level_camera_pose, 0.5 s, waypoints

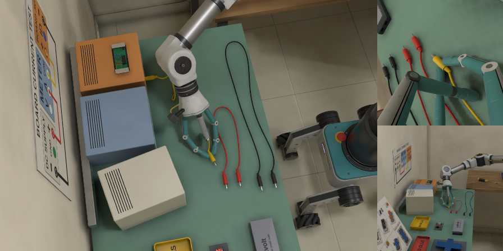R 33 1335 444, 30 73 -62, -31 69 65, 37, tips 0 53 155, 10 5 201, -9 5 201. Camera 1351, -2 93 37, 100 2 0
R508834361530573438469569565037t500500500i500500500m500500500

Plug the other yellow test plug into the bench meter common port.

R507822363518572433481569570022i487498496m513500496
